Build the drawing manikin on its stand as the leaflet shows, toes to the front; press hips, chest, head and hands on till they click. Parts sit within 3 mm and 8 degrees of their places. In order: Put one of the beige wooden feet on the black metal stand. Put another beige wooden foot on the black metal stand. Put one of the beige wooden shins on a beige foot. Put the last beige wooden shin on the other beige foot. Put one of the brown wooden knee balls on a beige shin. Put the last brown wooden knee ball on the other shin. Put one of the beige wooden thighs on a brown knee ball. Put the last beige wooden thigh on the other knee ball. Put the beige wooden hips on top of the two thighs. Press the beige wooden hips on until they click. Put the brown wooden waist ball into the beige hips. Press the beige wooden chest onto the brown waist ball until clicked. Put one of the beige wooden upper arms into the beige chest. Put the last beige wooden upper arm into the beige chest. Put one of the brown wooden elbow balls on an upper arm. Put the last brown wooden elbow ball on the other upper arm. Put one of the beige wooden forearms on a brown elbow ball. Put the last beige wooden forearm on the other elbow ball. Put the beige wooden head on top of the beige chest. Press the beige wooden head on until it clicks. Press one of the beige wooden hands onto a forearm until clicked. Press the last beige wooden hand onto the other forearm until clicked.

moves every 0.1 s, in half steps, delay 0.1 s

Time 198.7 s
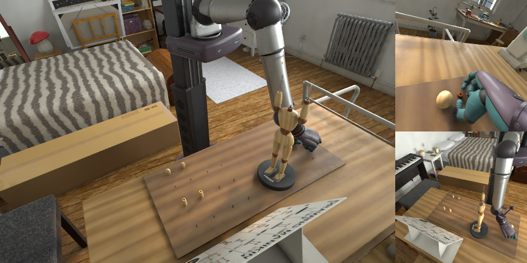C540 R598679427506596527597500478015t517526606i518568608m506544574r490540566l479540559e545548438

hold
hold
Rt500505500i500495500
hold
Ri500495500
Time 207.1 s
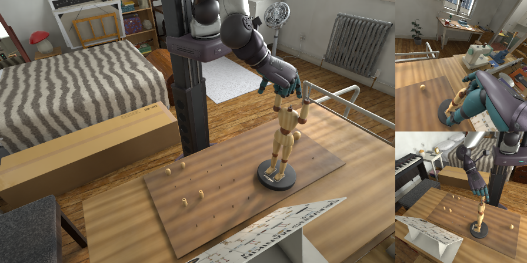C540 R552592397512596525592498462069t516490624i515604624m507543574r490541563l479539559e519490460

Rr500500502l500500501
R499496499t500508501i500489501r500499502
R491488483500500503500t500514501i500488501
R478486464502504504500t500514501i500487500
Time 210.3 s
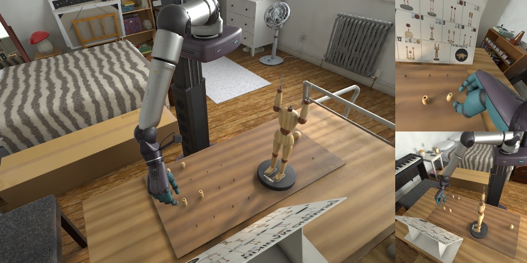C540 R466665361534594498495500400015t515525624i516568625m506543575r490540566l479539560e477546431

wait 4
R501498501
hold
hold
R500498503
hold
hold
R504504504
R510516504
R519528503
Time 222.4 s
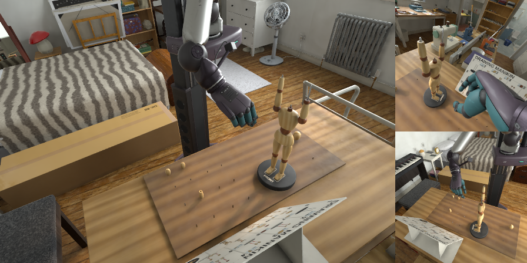C540 R521609381528594521560500420015t515525624i516569625m506543573r490541565l478540558e505498449

R411600473499520501500r500499501
R411600473499520501500l500499501
R412600475499520501500
R412600475497520500500e441582458
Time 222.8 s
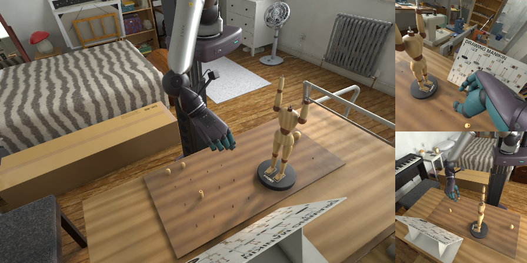C540 R507626376530594518550500414015t515525624i516569625m506543574r490540566l479539560e497510440

R412600475497520500500e440586462
R414600473500520500500e442590466
R414600473500520500500
R417600473500520500500
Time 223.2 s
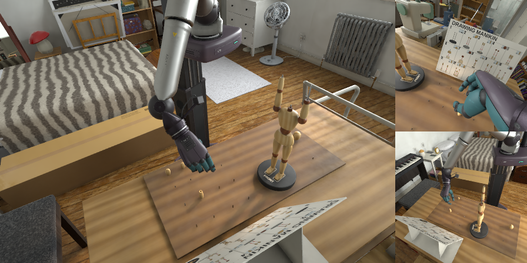C540 R492643370532594514540500408015t515525624i516569625m506543574r490540566l478539560e488525434

R420598476499518501500
R435592482499516501500
R457582488499512501500
R481564497497508500500
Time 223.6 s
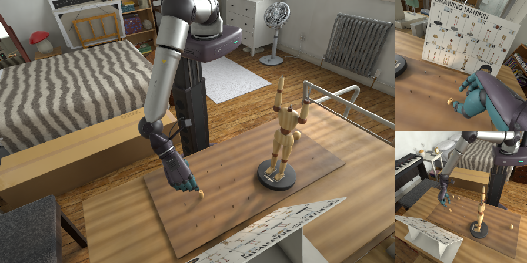C540 R481659366533594511531501405015t515525624i516569625m506543574r490540566l478539560e481541431

R500544503
R506524505
hold
hold
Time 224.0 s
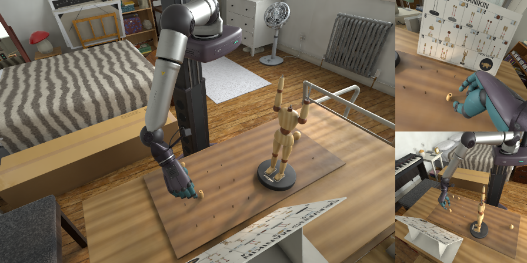C540 R481665366533594510530500405015t515525624i516569625m506543574r490540566l478539560e480546430

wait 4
R501498501
hold
hold
R507508504
R515520508
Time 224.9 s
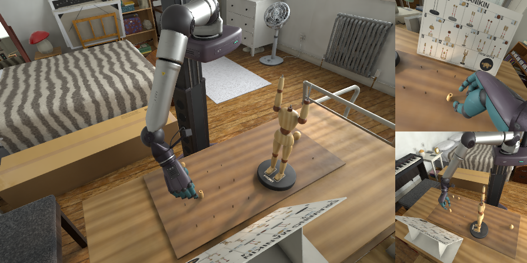C540 R481665366533594510530500405015t515525624i516569625m506543574r490540566l478539560e480546430

R523532510
R525538512
R522538509e501526499
R517530508e497520500
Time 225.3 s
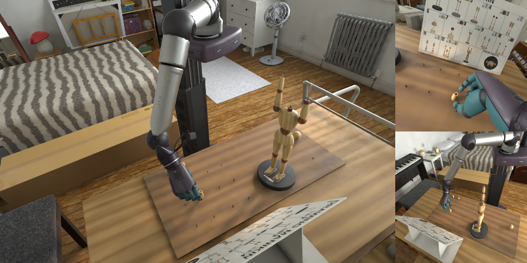C540 R485671368533594510530500405015t515525624i516569625m506543574r490540566l478539560e481550430

R512518505
R504506504500502500500
hold
R500500503
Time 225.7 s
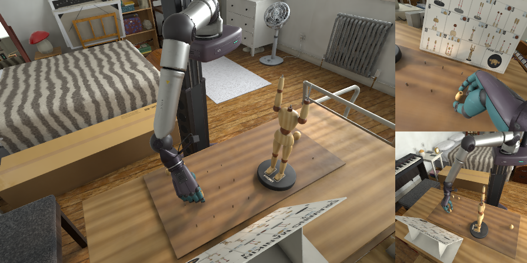C540 R486674368533594510529500404015t515525624i516569625m506543574r490540566l478539560e481552430

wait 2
Rt500503500i500496500
hold
Rt500503500i500495500
Rt500503500i500495500
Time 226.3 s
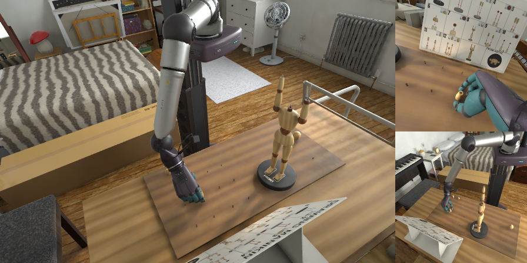C540 R486674368533594510529500404011t515528624i516565625m506543574r490540566l478539560e481552430

Ri500495500
Rt499503501i500495500
Rt499503501i500495500
Rt499504500
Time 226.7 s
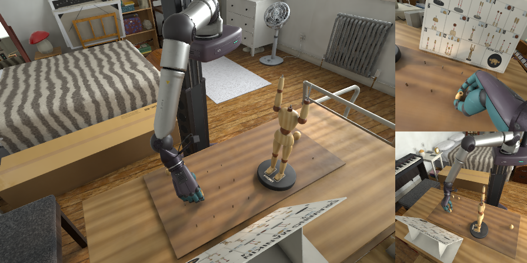C540 R486674368533594510529500404006t515531625i516560626m506543574r490540566l478539560e481552430

Rt500502499
Rt501506498i501493498m500500499r500500499l500501499
Rt501510497i502489496m500500497r500500497l501500497
Rt501512496i502487495l501501497
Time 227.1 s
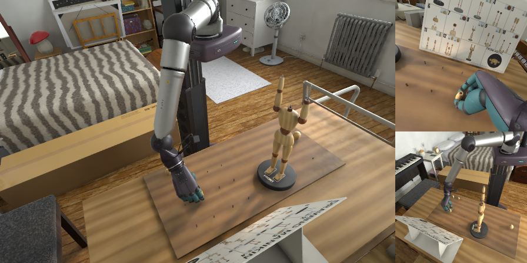C540 R486674368533594510529500404004t515532624i516559626m506543574r490540565l478539559e481552430

Rm500500497r500500497
Ri502489496m500500497r500500497l501500498
Rm500500497l500500498
Rt502511497m500500497r500500497l500500498
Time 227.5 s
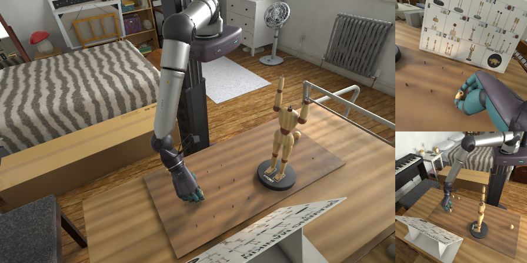C540 R487674368533594510529500404003t515533624i516558626m506544570r490540561l479539556e481552430

hold
Rm500500497r500501497l500501498
R500494503
R500478503m500500497r500501498l500501498
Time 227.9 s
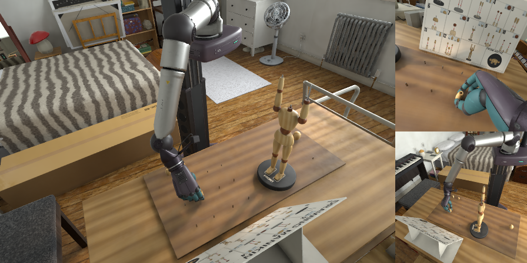C540 R486674368533594510529500404003t515533624i516558626m506544566r490540558l479540553e481552430

R503458503
R514430505
R529412507m500501498r500501499l500501499
R549398509500498500500
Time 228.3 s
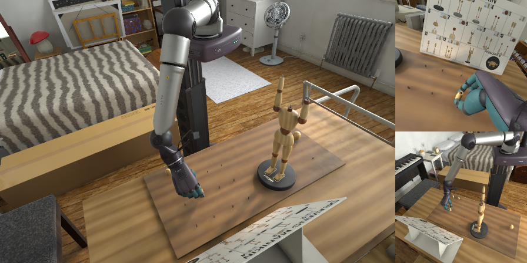C540 R488667368533594510529500404003t515532624i516558625m507544564r490541557l478541552e483543430

R566394511e541394518
R576390512r499502499e546394523
R581392514e550396529
R584392514e553400534
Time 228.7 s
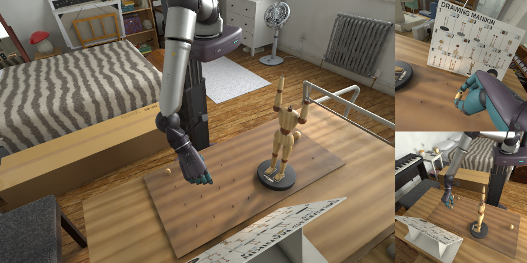C540 R498649370533594510530499404004t515532624i516558625m507545563r490543556l478542551e490525434

R584392514
R584392514
R584392514
R583394516
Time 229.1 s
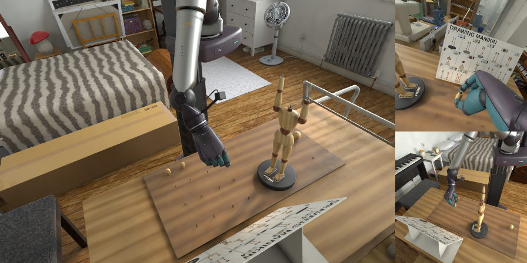C540 R512631372533594510530500404004t515532624i516558625m507545563r490543556l478542551e499509441

R581394514
R581394514
R584392514
R584392514
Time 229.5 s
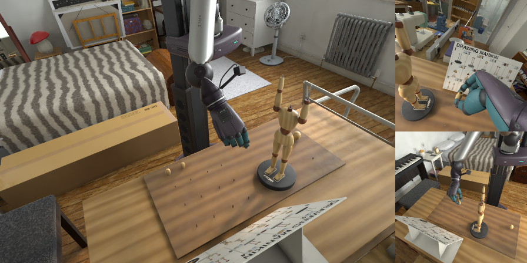C540 R526614374533594510530500404004t515532624i516558625m507545563r490543556l478542551e508497451

R584392514
R583392513
R583394513e542454567
R583394513e539460567
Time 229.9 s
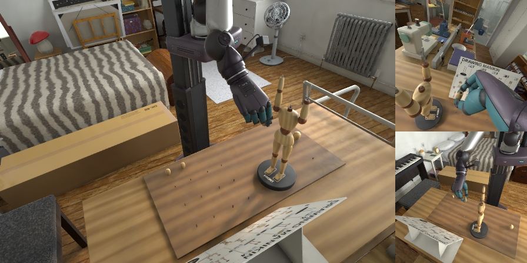C540 R540596376533594510530500404004t515532624i516558625m507545563r490543556l478542551e517488462

R581394514e537464566
R583394513e537470563
R580398513
R573418512
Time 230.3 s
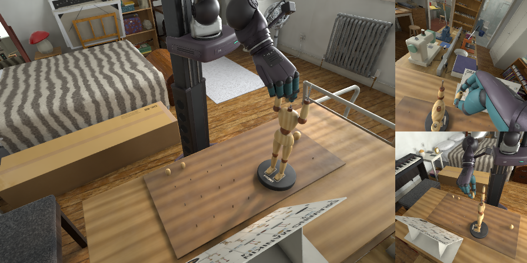C540 R554578377533594510530500405004t515532624i516558625m507545563r490543556l478542551e522482473

R563440511
R541476508
R520502505
R504514501
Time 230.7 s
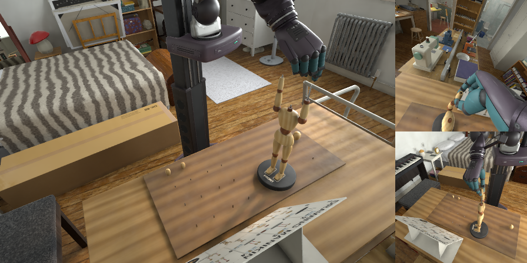C540 R564570379533594510530500405004t515532624i516558625m507545563r490543556l478542551e526481477

hold
hold
hold
hold
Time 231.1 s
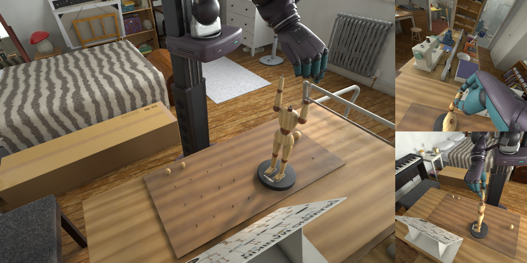C540 R564571379533594510530500405004t515532624i516558625m507545563r490543556l478542551e526481476

hold
hold
R499500501
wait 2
R496500502
R496502502497500503500
R497506500
R499510501
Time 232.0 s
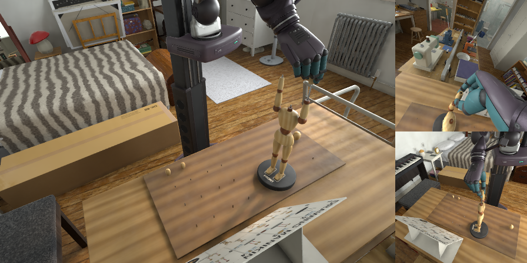C540 R564572379532594509530499405004t515532624i516558625m507545563r490543556l478542551e526482476

R499510501
R499510501
R499508501
R499508501
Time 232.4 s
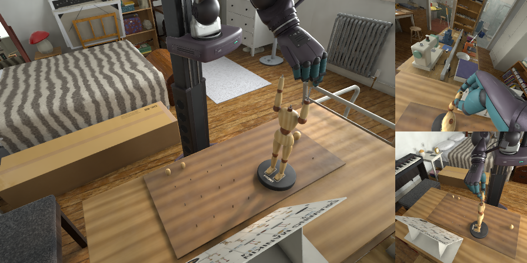C540 R564574379531595509530499405004t515532624i516558625m507545563r490543556l478542551e527482475

R499506501
hold
hold
R497500503
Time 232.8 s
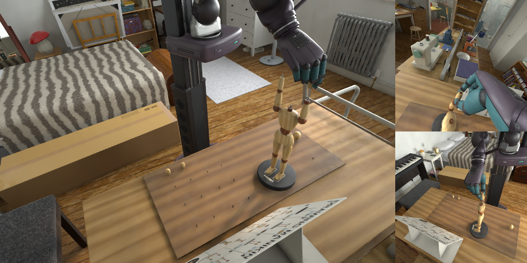C540 R564575379532594509530499405004t515532624i516558625m507545563r490543556l478542551e527482475

hold
hold
R499508501
R499520501
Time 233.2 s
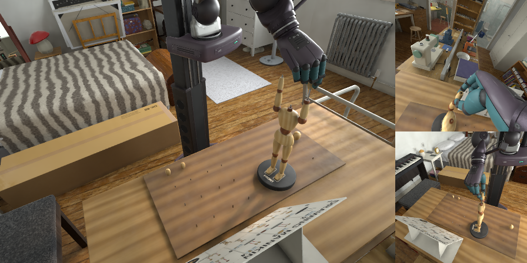C540 R564575379532594509530499405004t515532624i516558625m507545563r490543556l478542551e527482475

R497534503
R497542503
R497540503
R499534501e492508479
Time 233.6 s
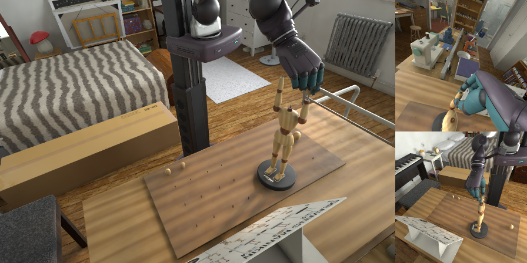C540 R564581379531594509530499405004t515532624i516558625m507545563r490543556l478542551e527484472

R499520501
hold
hold
hold
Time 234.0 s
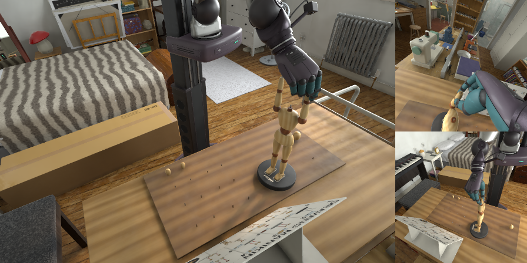C540 R564584379532594509530499405004t515532624i516558625m507545563r490543556l478542551e525484470

hold
R499500501t501508498i501491497
Rt500503499i500497499
Rt500499500i500501500
R497498503t500497500i500503500
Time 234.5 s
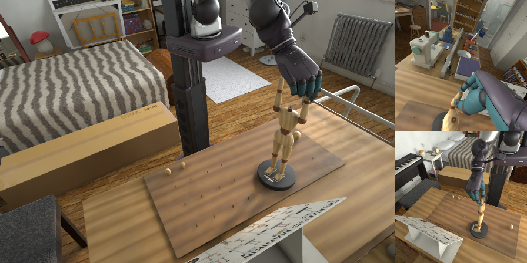C540 R564584379532594509530499405005t515531624i516559626m507545563r490543556l478542551e525485470

R497478503t500495500i500505500
R500456508501500501500t500484500i499519499m500499505r500498504l501498503
R514442535501496501500t500488500i499516500m500499504r500499503l500499503
R526452564500494503500i500510500m500499509r500498507l501498505
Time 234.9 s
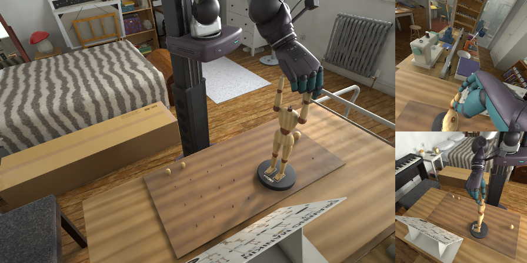C540 R565579380531595509530500405025t515519624i515575625m507544566r490542559l478541553e526483474

R535496586499490504500m500500506r500500504l500499503
R537544590497488506500m500500506r500500504
R535584583499486507500r500500502l500500502e490500493
R531602574499486507500r500500502e483512468
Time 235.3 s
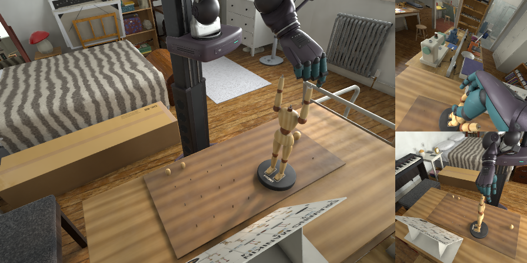C540 R571583394528596510536499407028t515517624i515577626m507543574r490541564l478539557e526479480

R524604563499486504500r500500502e476518452
R520596553497488503500l501500501e469524442
R516590547499490504500r500499501l501500501e480528442
R515584546499492504500e516528458
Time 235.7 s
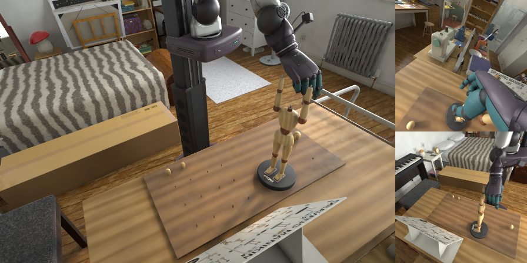C540 R575600403525596511543500410028t515517624i515577626m507543574r490541566l479539559e522483471

R515582543499492504500l500500501e558530477
R516584542499490504500e587536490
R518594546496490504500e607550495
R519606550496488504500e617564496
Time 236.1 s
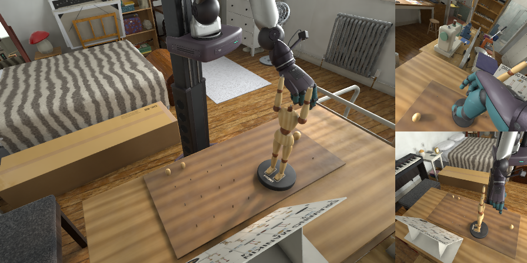C540 R578614411521597513548501412028t515517624i515577626m507543574r490540566l478539559e533489468

R521614554495488506500
R521618554495488506500
R523618556496488504500
R523620556496488504500
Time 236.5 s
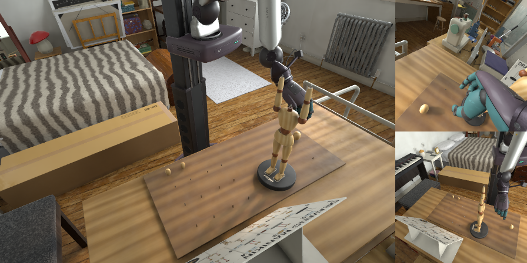C540 R582634420518598512554500416028t515517624i515577626m507543574r490540566l478539560e553502467

R523620556496488504500
R521614554496490504500
R521600549497492503500e576598518
R520582537497494503500e559586516
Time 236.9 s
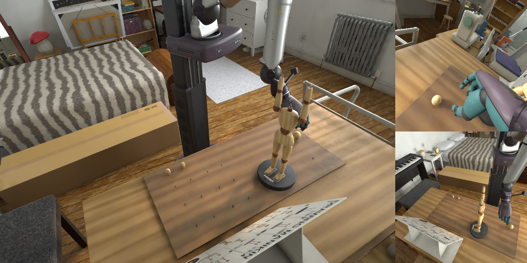C540 R586654429514598511559500419028t515517624i515577626m507543574r490540566l478539560e567519468

R517562526e542564514
R512542516e527544511
R508522510e513528504
Re506512503
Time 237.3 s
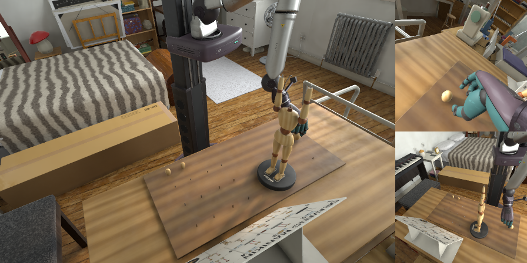C540 R588662432513599510560500420028t515517624i515577626m507543574r490540566l478539560e573528470

hold
hold
hold
R503510506
R508522510
